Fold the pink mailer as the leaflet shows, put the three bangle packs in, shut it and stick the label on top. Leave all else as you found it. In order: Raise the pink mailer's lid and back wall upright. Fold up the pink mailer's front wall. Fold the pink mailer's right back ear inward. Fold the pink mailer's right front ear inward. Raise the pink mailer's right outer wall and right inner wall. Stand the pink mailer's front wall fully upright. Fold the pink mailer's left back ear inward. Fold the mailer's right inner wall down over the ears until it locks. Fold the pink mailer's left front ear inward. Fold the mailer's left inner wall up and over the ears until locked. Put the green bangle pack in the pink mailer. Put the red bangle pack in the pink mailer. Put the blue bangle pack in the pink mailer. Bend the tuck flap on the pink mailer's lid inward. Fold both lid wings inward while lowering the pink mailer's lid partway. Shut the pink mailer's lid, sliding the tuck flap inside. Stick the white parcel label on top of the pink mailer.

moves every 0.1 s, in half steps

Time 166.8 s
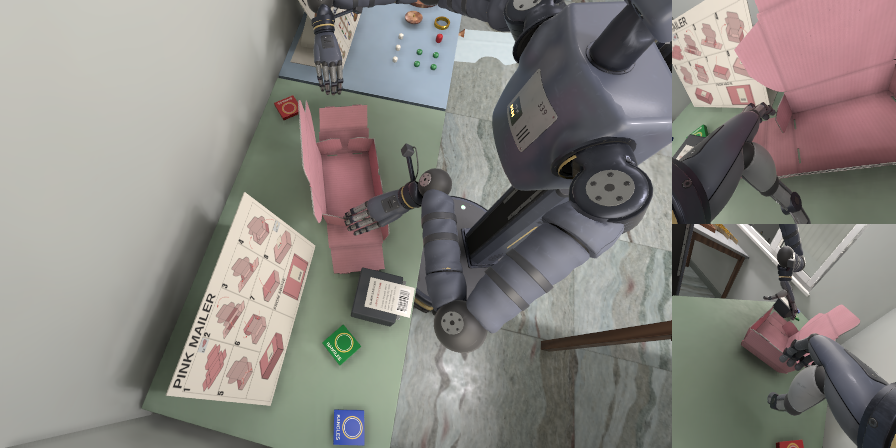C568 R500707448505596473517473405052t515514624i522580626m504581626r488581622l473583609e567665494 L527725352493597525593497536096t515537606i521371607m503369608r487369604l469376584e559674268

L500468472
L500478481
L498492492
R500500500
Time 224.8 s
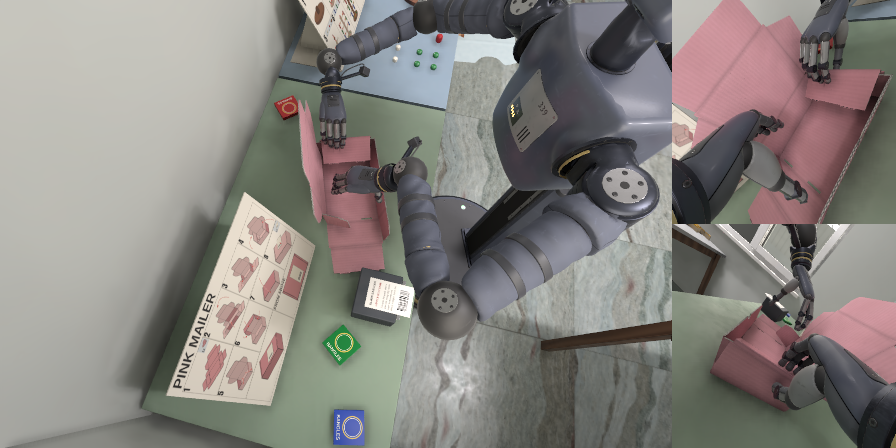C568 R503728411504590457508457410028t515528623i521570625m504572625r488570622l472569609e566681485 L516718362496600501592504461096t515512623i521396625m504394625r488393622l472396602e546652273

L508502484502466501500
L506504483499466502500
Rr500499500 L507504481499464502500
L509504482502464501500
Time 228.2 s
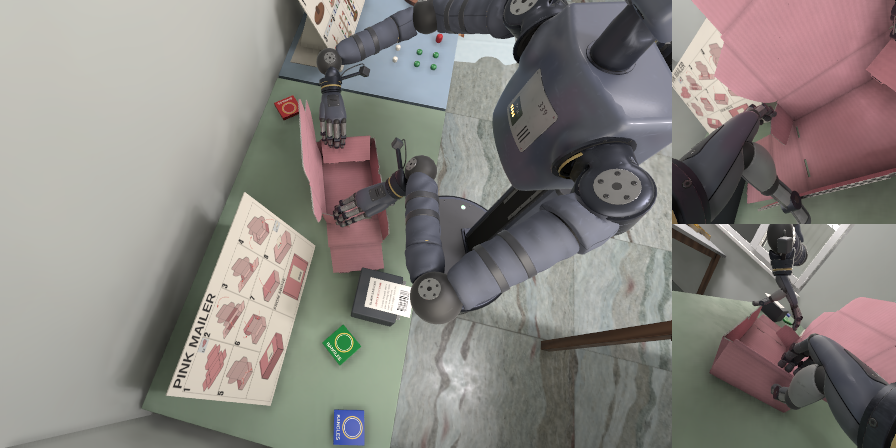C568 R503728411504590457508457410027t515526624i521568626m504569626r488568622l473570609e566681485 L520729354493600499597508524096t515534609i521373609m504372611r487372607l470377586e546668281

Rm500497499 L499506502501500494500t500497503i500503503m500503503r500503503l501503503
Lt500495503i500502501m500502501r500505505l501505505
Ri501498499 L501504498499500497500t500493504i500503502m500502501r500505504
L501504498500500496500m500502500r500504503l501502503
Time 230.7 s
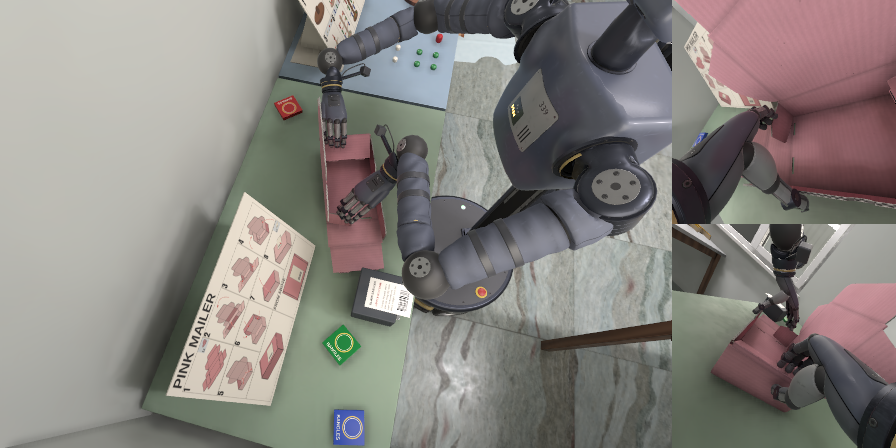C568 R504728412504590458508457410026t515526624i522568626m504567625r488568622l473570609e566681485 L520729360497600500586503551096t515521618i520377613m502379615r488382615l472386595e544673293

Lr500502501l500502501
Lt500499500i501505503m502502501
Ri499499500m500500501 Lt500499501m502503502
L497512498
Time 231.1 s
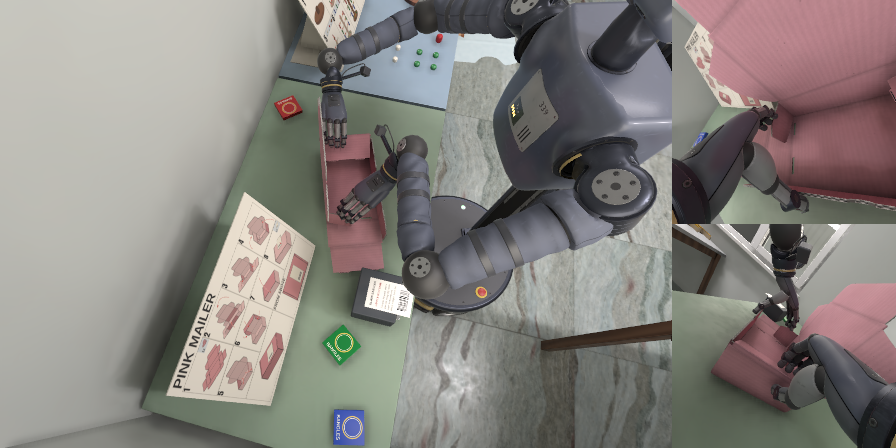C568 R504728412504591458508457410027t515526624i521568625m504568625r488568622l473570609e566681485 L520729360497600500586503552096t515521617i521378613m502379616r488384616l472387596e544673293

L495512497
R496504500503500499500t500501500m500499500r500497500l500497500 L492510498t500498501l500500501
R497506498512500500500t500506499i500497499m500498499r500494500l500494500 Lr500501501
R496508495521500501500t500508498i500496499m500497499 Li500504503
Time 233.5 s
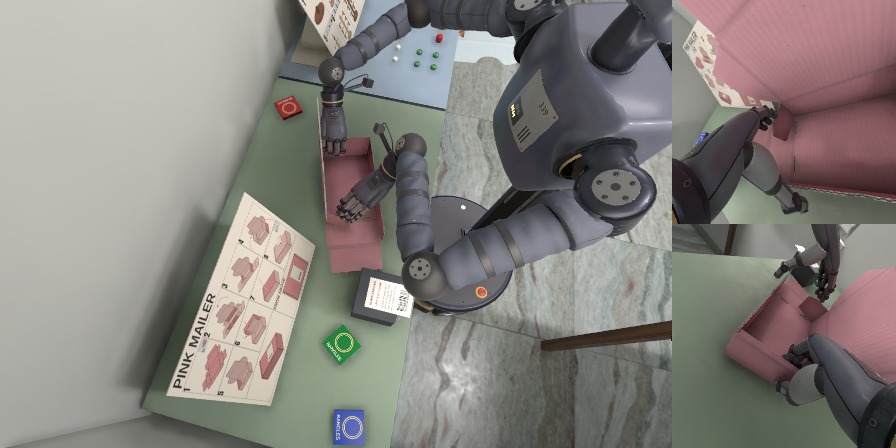C568 R503735411499600500509500400009t516538622i521562624m505563624r488562621l473562609e558675483 L520726360500600500586500551096t514522617i520376612m502378615r488383616l473388597e544672292

L509438501501502498500t500504499i501505504m502504503r500504503l499505504e478446498
L507454504499516502500t501489507i501512509m502511509r500511507l500511508e476436497
L505480508495528504500i500513509m501512508l500511508e481444496
L506494509495534504500i500514508m500513507l500505503e490460494
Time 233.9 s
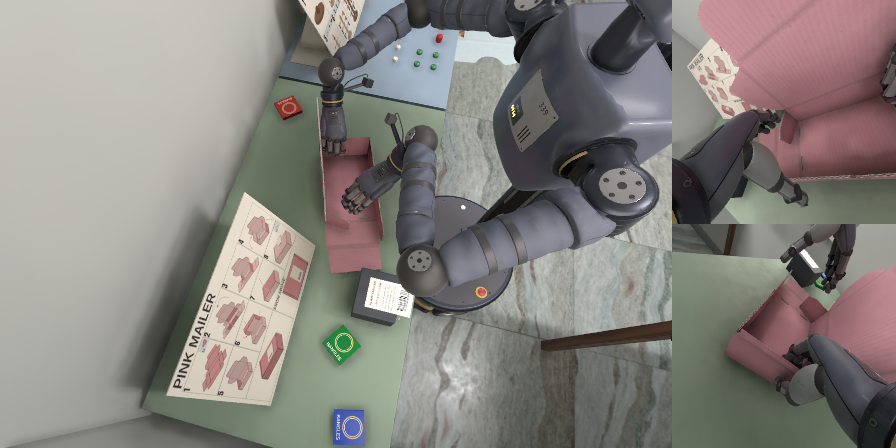C568 R503735411499600500509500400009t516539622i521562624m505563624r488562621l473562609e558675483 L522718360498600499591502542096t515516622i521385619m504386622r488391621l472396602e539661292

L505496510495536504500t500495502i500506503m500501500r499501500l500498499
Rt501516494i499487496r500495498 L506496509495536504500t500487503i500504501m500502500r499501500l500498499
L506496509497534505500t500498501i500504502m500505501r500503500l500499500
L505494510497534505500i500502502m500504503
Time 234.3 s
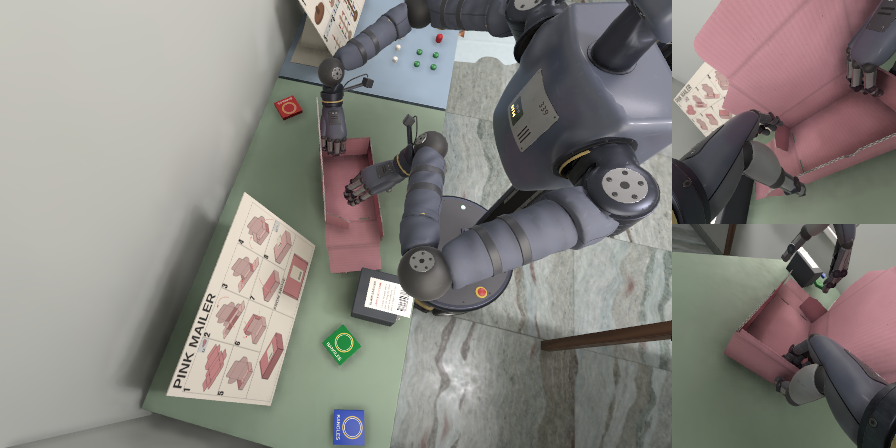C568 R503735411499600500509500400009t516538622i521562625m505562624r488561621l473562609e558675483 L524716363493600497599507512096t515507625i521393624m504394624r487395621l472396603e539656289

L505496510497534505500i500503502m500503502
L505496510497536505500t500498500i500501500m500503500
L504496509494536506500t500501500i500502501m500502500
L504496509494534506500
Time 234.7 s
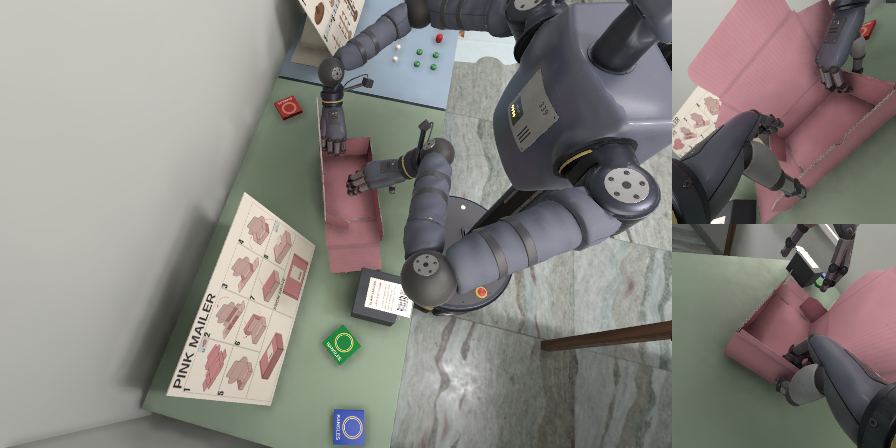C568 R503735411499600500509500400009t516538622i521561625m505562624r488561621l473562609e558675483 L525715364488599496599511488096t515508624i521396625m504396625r488395621l472397603e539652286

L503498511497534505500
L502498513497534505500
L503498511497534505500
L502498513497536505500
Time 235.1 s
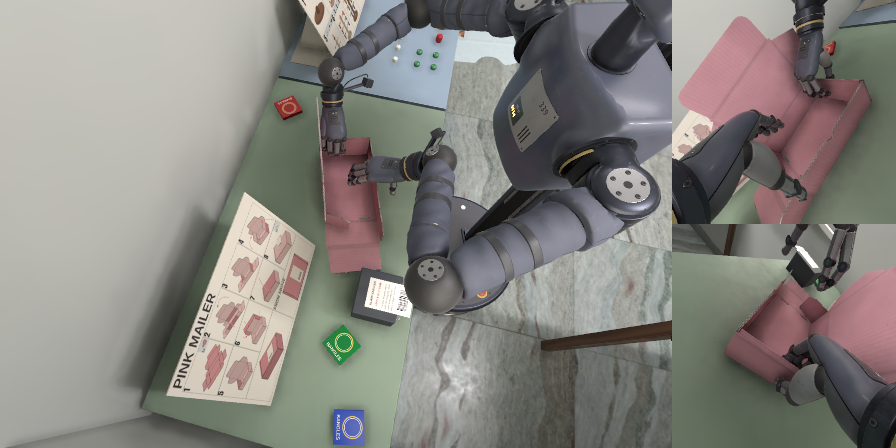C568 R503735411499600500509500400008t516538622i521561625m505562624r488561621l473562609e558675483 L526714367482598497590515459096t515510624i521397625m504396625r488395621l472397603e540649283

L500500512495536504500
L500500512495534504500e502476485
L499500513497534505500e503478488
L499500513497534505500e503478488
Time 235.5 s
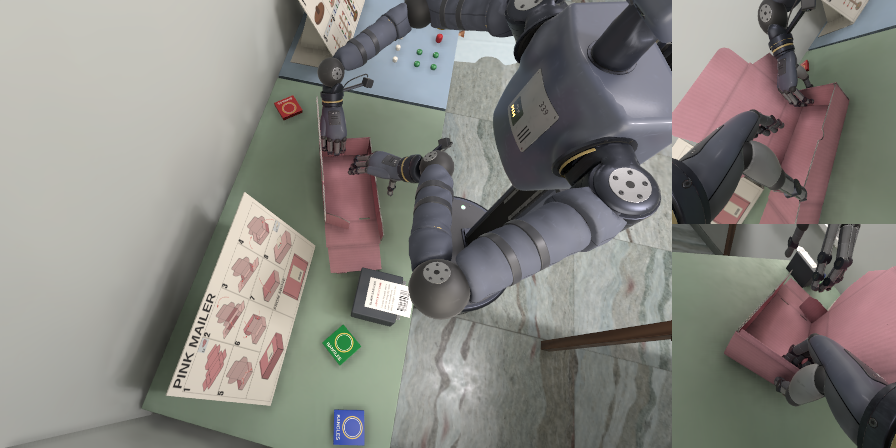C568 R503735411499600500509500400008t516538622i521561625m505562624r488561621l473562609e558675483 L526714370477597499575517436096t515510624i521397625m504396625r488395621l472397603e541644280

L498500511496534507500e503478488
L498502511497534505500e503478490
L497502512495536504500
L496500514495536504500
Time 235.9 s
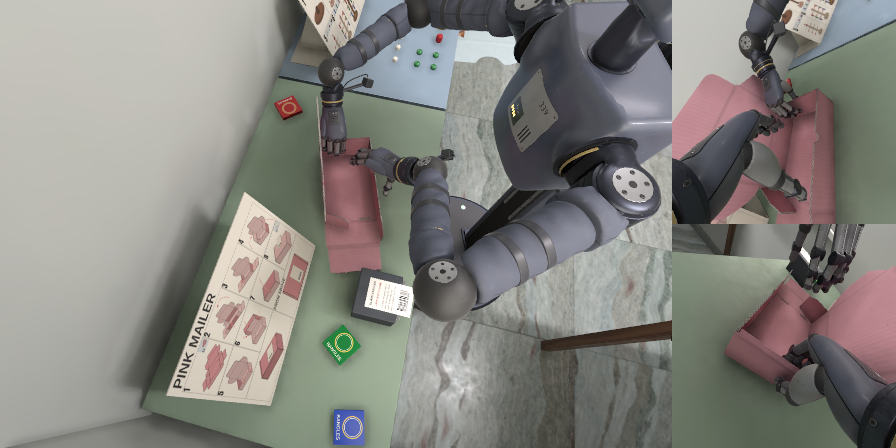C568 R503735411499600500509500400008t516538622i521561625m505562624r488561621l473562609e558675482 L526714373473596502554517418096t515510624i521397625m504396625r488395621l472397603e541639278

L497502512497534505500
L495502511497534505500
Rt500515495i500487495 L495502511497534505500
L497500512497534505500
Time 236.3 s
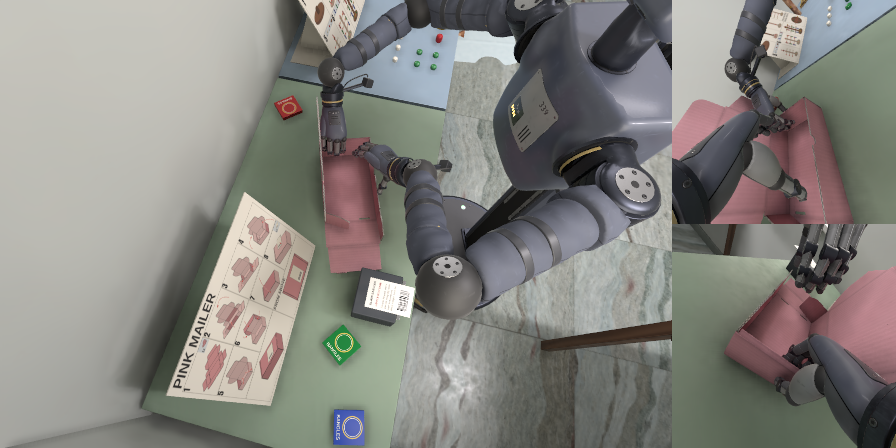C568 R503735411499600500509500400008t516538622i521561624m505562624r488561621l473562609e558675482 L526714376470595507530516406096t515510624i521397625m504396625r488395621l472397603e541634278

L498502511495536504500
L497500512494536506500
L497500512497532505500
L498502508498518503500
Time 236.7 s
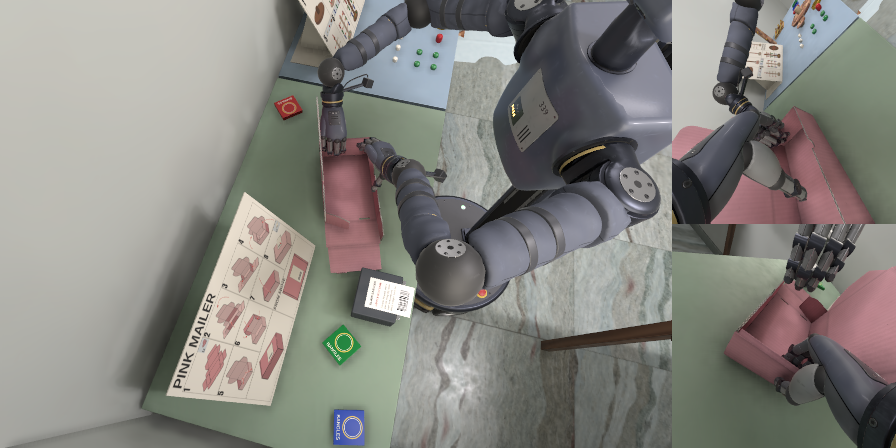C568 R503736411499600500509500400008t516538622i522561624m505562624r488561621l473562609e558675482 L526714378468594511505514401096t515510624i521397625m504396625r488395621l472397603e540627282

Rt501517494i499487495m500495499l500499500 L497502501500506500500
hold
hold
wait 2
L496502502
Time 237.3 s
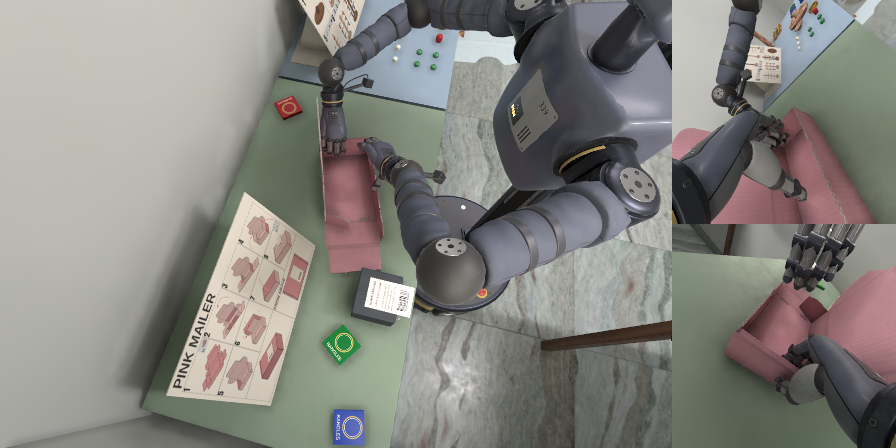C568 R503736411499600500509500400008t516538622i522561624m504561624r488561621l473561609e558675483 L526714378468594512504514401096t515510624i521397625m504396625r488395621l472397603e540627282

hold
L496502502
hold
L497502501
hold
Lt505497501i500497499
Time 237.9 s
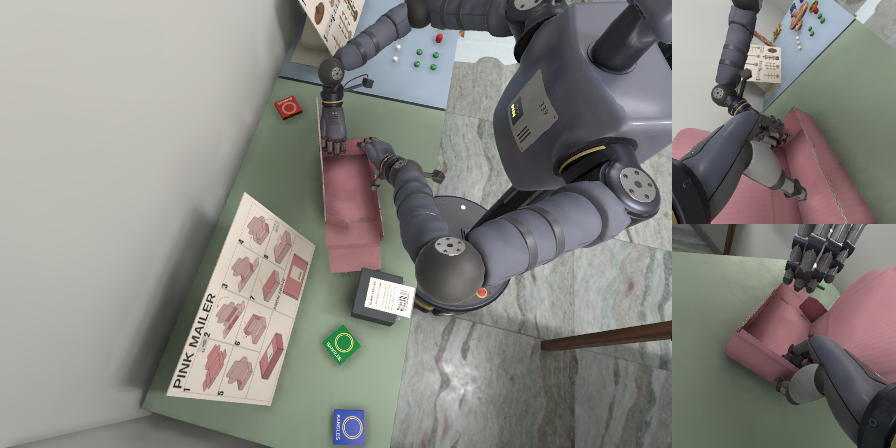C568 R503736411499600500509500400008t516538622i522561624m504561624r488561621l473561609e558675483 L525714378468594512504514401096t515510624i521397625m504396625r488395621l472397603e540627283

Lt534476501i501489496m500492499r499497500
Lt556447488i503474486m500480496r498488496l497496498
Lt551422468i505468478m500465488r497474489l494492495
Lt514415454i505471475m500465483r496469482l491487489
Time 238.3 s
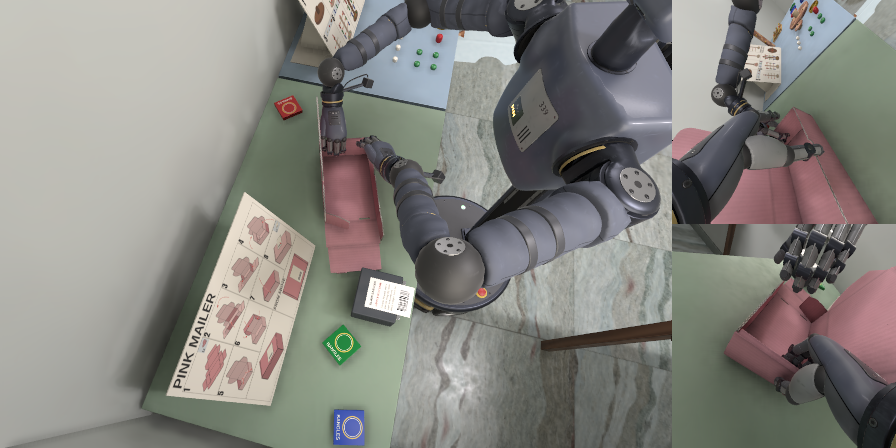C568 R503736411499600500509500400008t516538622i522561624m504561624r488561621l473561609e558675482 L525714378468594512504514401072t573460613i524372612m504374621r486381617l469393601e540627283

Lt486437462i503485485m500479487r497480486l492487487
Lt478468481m501490491r498490491l494489489
Lt488492497i500504503m501497497l496491490
Lt499505507i498543519m500522514r500508507l499498497
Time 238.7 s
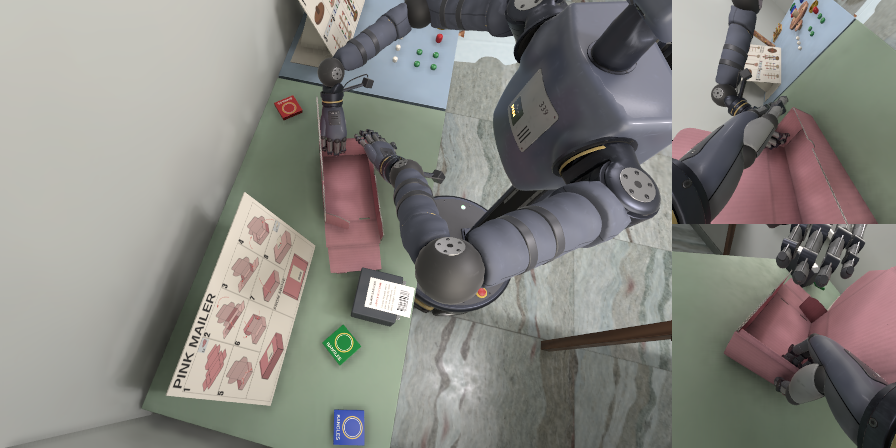C568 R503736411499600500509500400008t516538622i522561624m504561624r488561621l473561609e558675482 L525714378468594512504514401027t559399576i526362603m505351606r483360602l461379588e540627283

Lt498517516i495585501m500580514r503551520l502523515
Lt487526521i495587458m501604474r506594496l511566513
Lt475528517i497548443m501575440r507586454l516580478
Lt479519510r509546442l512554452
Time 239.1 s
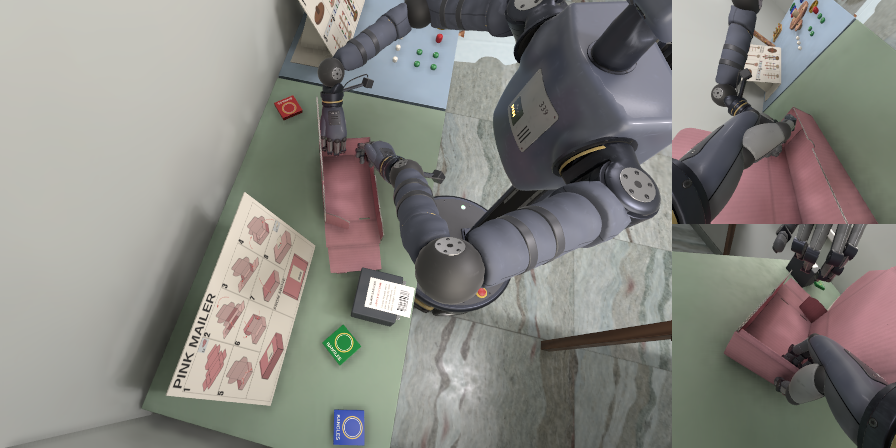C568 R503736411499600500509500400008t516538622i522561624m504561624r488561621l473561609e558675482 L525714378468594512504514401000t546424598i521459575m505458587r489454598l470446597e540627283

Lt488507503r503509463l507518461
Lt497504501m500499494r499500489l503500485
Lr499499494l502499495
L492504521l501499496e491496527
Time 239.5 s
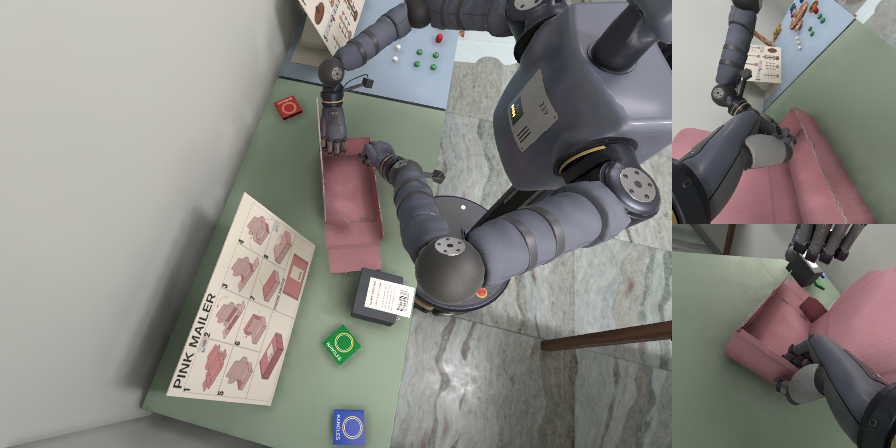C568 R503736411499600500509500400008t516538622i522561624m504561624r488561621l473561609e558675482 L525714378468594512504514401000t535433601i520458564m505460564r490463562l478463558e540627283

L483508555
L476510582t501501500
L475510588t499500500
L475510588500502500500t499500500
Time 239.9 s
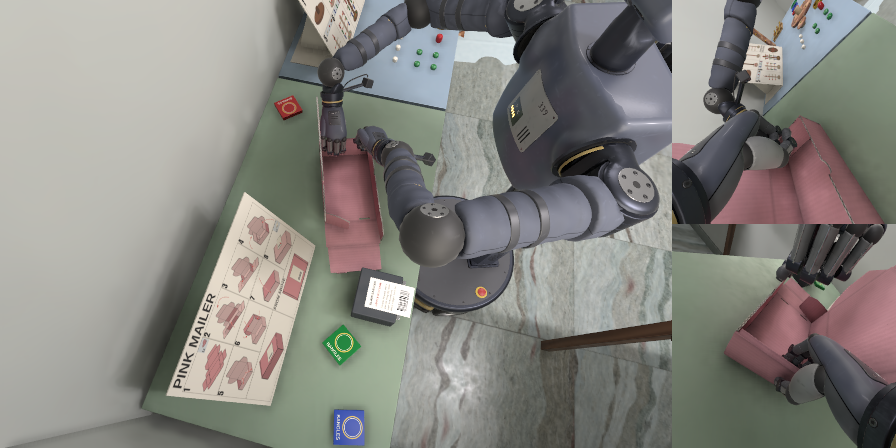C568 R503736411499600500509500400008t516538622i522561624m504561624r488561621l473561609e558675483 L521716394468594512504514401000t535435602i520458564m505459564r490462559l478463555e534627298

Rt501516494i498486495m500495498 L476512586
L478524575
L483546555
L489554530
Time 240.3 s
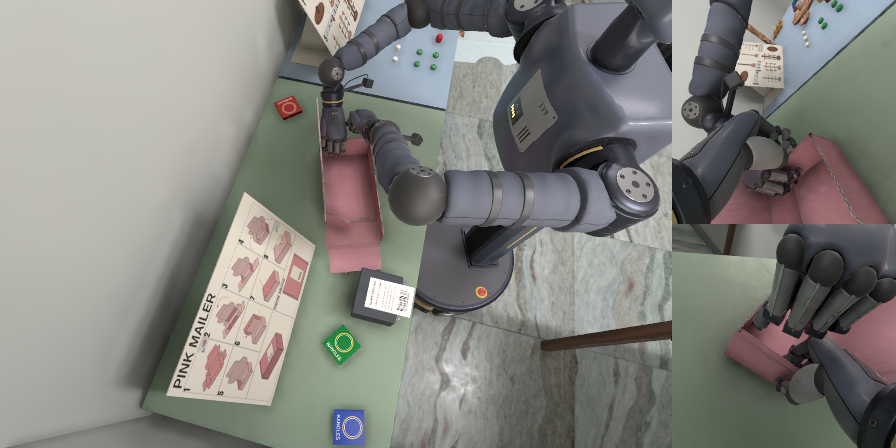C568 R503736411499600500509500400007t515538622i520560624m504561624r488561621l473561609e558675483 L517721410469594512504513401000t535435602i520458564m505459564r490462559l478463555e532632315

L495542509
L498532496
L497530493500500500500
L498532492
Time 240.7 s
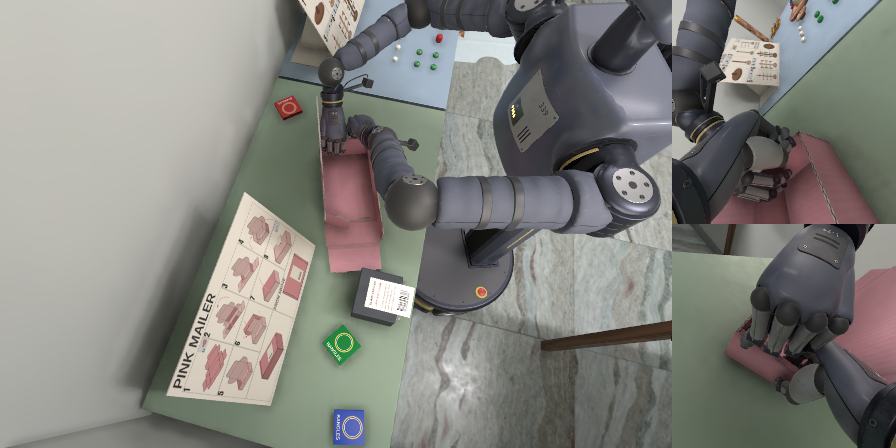C568 R503736411500600500509501400007t515538622i520560624m504560624r488560620l473561609e558675482 L516728411468594512503514401000t534433600i520458564m505459564r490462559l478463555e532640315

L498540492
Rt501517494i500488495m500496499r501497499l500498500 L498550492
L497558489t501505507
Rt502517494 L497560489t501507508
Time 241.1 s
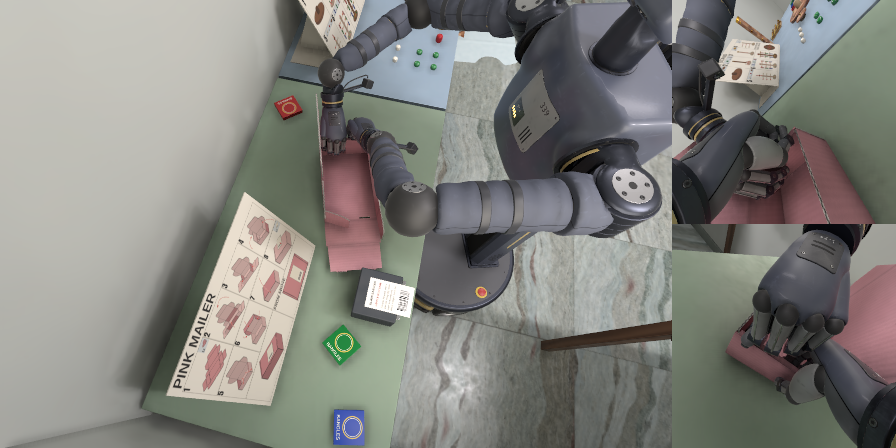C568 R503736412500600501508501400005t515539622i520558624m504559624r488559620l473560609e558675482 L516729410469594514503516401000t534430596i521457563m505459564r490462559l478463555e532643314

L499556490t501508510i500501500l501499499
Lt501509512i500501499
Lt502510513
R496504500496496500500m500496498 L498540496t502512514i499501499e502518513
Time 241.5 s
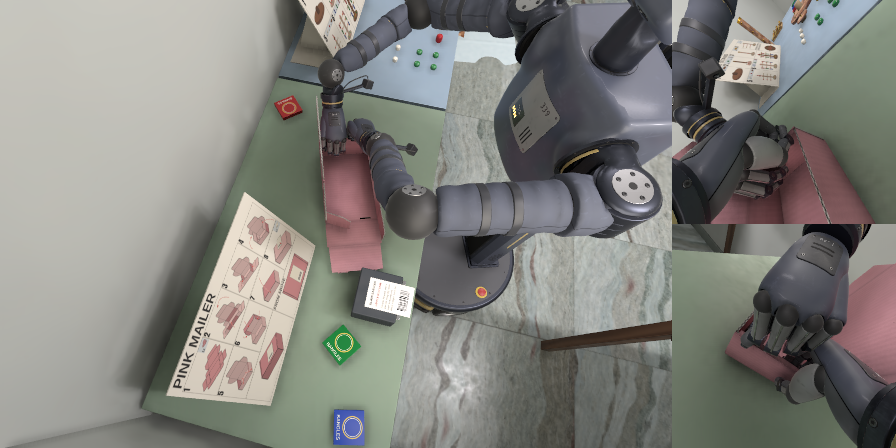C568 R503736411500600502508502400005t515539623i521558624m504559624r489559620l473559609e558675482 L516730410470594515503517401000t534430596i521456563m505459564r490462559l479462554e532643313

R496504500496490500500 L496514502t502513515i499500499l500501500e499490521
R497504501497486501500 L495490509t502514515
R497502501497484501500 L495464509t502513513
R497502501500488500500t502517494i500485495m500495498l500499500 L495460504t501511509i500501499
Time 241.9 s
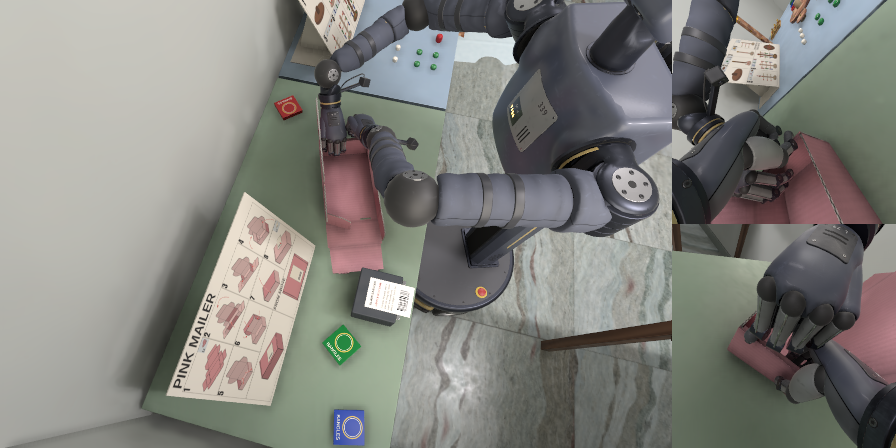C568 R503737411500600500517500401004t516540622i521559624m504559624r489558620l473559609e557675481 L516726411470594512503514401000t536441609i520456562m505459564r490462559l479462554e532636316

L499476502t500500499i500501500
R501504498499498502500 Lt499494495
Rt501518493i498483493m500494498r500499500l500498500 Lt499493494
Lt499494494i501501501
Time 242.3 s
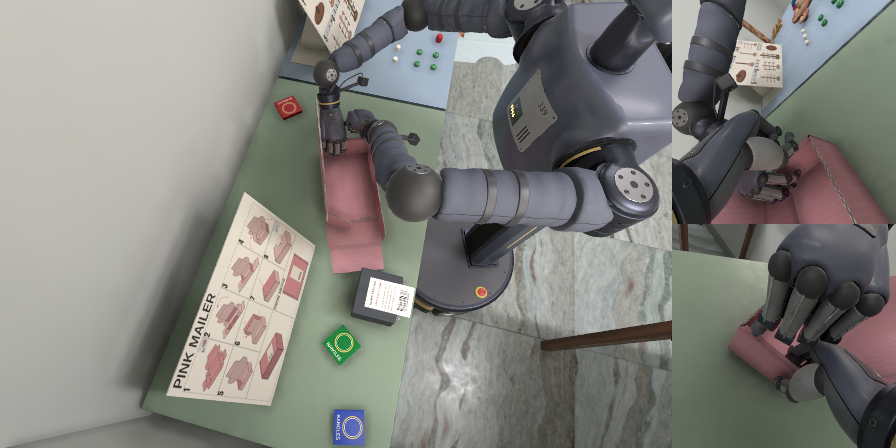C568 R502736411500600500519500402004t516540623i522559625m504558624r489557620l473558609e556675480 L516723411469594512503514401000t535439607i520457562m505459564r490462559l478463554e532633317

Lt499496495
Lt500498498
L501500498t500499498i500500501
R500504500
